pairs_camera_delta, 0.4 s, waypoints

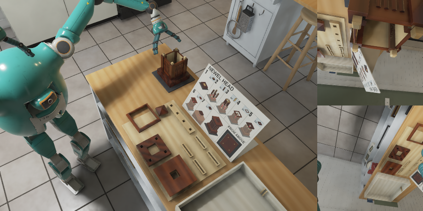R -514 -144 893, 22 69 68, 57 -66 48, 126, tips 0 -75 146, 12 74 147, -12 74 147. L 54 -334 1456, 40 87 27, 77 -49 41, 126, tips 0 90 137, 12 -88 138, -12 -89 137. Base. Camera 1194, 0 -60 -80

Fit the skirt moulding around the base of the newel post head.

R: position x=+0 y=+0 z=+0 | L: position x=-52 y=+81 z=-48 rotation rx=+10.9 ry=-5.1 rz=+6.0 thumb thumb_x=+0 thumb_y=+0 thumb_z=+0 index index_x=+0 index_y=-1 index_z=-1 middle middle_x=+0 middle_y=+0 middle_z=+0 | base forward=+0 left=+0 turn_left=+0.0
